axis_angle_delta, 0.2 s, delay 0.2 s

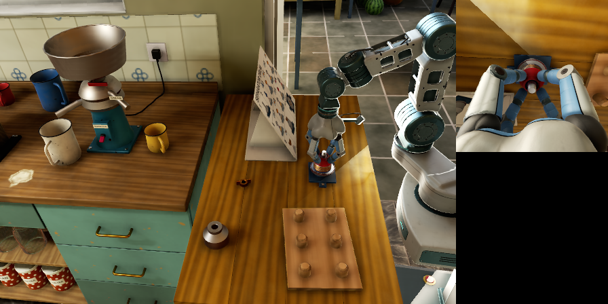R 409 -92 940, -1 0 -100, 61 79 -1, 36, tips 0 -28 157, 28 0 156, 0 27 157, -27 0 157. Base. Camera 441 922 1769, 21 -75 -63, -97 -22 -7

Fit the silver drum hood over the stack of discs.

position: 1.9 2.3 4.5; rotation: 0.06 -1.00 -0.02 0.1; gripper: 6.6; thumb: 0.0 -1.4 0.1; index: 1.5 0.0 0.1; middle: 0.0 1.5 0.0; ring: -1.5 0.0 0.1
base: 0.0 0.0 0.0
